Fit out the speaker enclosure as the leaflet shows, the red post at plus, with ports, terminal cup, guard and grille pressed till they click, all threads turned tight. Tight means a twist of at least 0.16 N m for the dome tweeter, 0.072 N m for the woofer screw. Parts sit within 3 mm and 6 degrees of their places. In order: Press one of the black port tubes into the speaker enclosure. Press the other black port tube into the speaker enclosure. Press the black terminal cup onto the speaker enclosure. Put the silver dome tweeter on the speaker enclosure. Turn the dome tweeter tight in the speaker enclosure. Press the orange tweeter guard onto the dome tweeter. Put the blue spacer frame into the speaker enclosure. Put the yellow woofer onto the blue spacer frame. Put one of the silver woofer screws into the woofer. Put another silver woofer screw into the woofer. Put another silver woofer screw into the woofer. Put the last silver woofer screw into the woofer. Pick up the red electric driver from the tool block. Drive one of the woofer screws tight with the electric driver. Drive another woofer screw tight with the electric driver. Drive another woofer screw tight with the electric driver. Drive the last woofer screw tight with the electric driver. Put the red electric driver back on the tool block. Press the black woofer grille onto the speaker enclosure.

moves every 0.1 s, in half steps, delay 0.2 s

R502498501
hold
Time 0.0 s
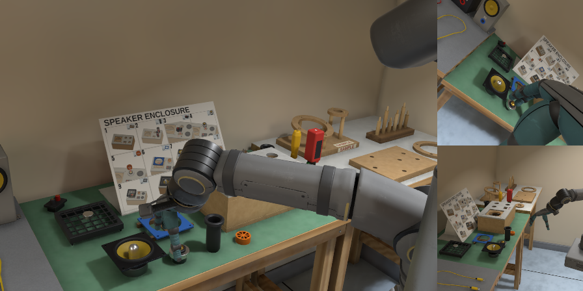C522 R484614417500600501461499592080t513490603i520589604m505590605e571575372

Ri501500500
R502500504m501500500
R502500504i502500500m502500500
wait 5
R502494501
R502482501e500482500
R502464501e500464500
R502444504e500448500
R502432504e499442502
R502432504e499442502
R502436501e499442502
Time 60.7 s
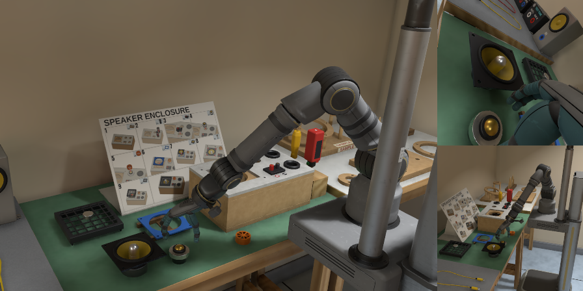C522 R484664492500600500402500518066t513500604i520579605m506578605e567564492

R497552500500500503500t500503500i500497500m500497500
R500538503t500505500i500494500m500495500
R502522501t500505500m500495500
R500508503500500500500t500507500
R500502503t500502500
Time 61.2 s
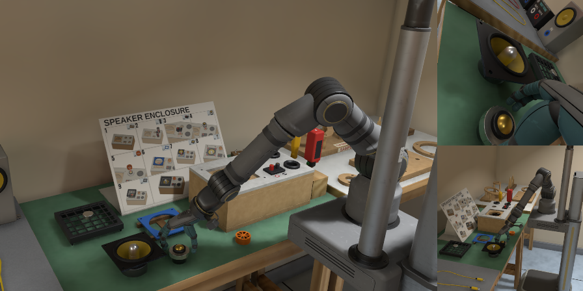C522 R483673492500600500402500518059t513503604i520574605m506575605e563570487

hold
Rt500502500i500497500m500497500
Rt500505500i500495500m500495500
Ri500495500m500495500
Rt499500500i500495500m500495500
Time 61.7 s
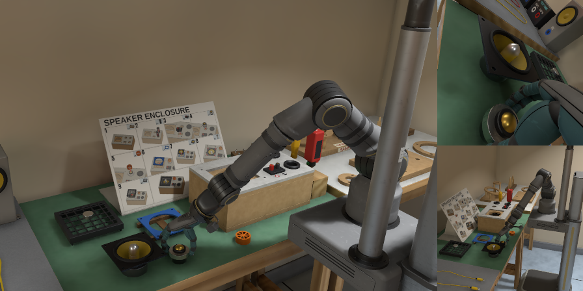C522 R483674492500600500402500518050t513508604i520570605m506571605e563570487

Rt500504500i500498500m500498500
Rt501515499i500494500m500494499
Rt502526496i499490499m499491498
Rt502528494i499488498m499489497
Rt502527494i499486498m499487497
Rm500486497
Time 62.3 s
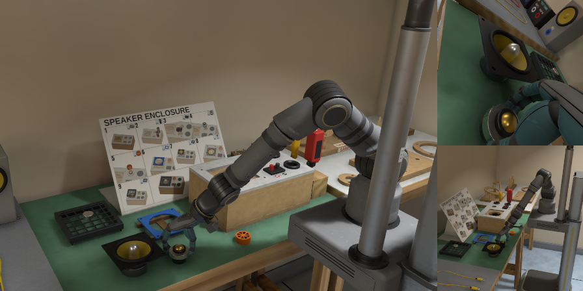C522 R483674492500600500402500518045t513511605i520568605m505568605e563570487

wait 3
R502470510500496500500
R504442522500490500500
R509426545500480500500
R513428567498472499500
R515436580498466499500
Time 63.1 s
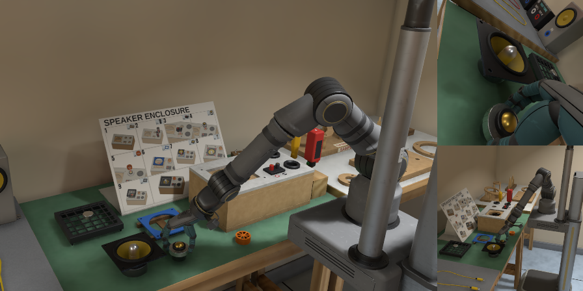C522 R483667495500600500401500514044t513511605i520568605m505568605e565565493

R514436584499462502500e535470664
R515436583499460502500e546484657
R517434587499460502500e554498654
R522430594498456499500e565510650
R526424600497452500500e575522645
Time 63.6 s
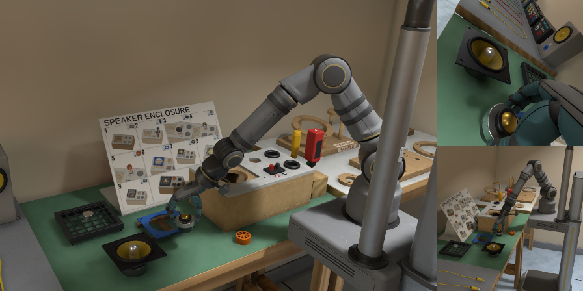C522 R486655511501600501401501488044t513511605i520568605m505568605e572559524

R532418606497446500500
R538416611497444503500
R544420616497440503500
R550430621497438503500
R560450622497436500500
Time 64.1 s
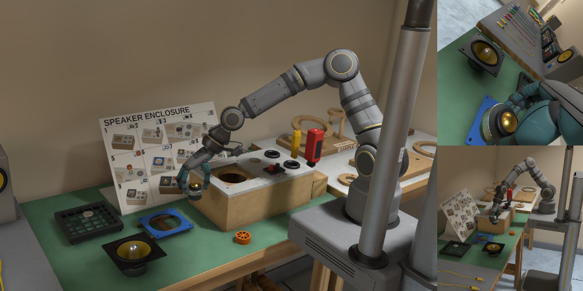C522 R492642530501600501409501458044t513511605i520568605m505568605e588565550

R570470623497434500500
R580488621497432500500
R584496619497430500500
R590500616498430499500
R592502613498432499500
